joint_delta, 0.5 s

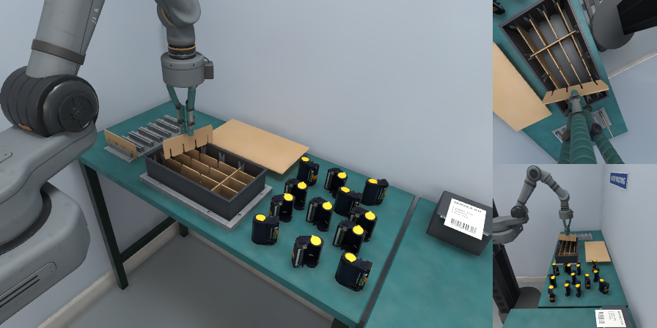R joints -18 10 26 114 -12 47 70, 542 87 169, 0 0 -100, -97 -25 0, 7. Torso joints 799. Base. Camera -11 -466 613, 68 45 -58, 57 -82 4

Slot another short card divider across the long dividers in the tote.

R570488494531512470306493 B500500500
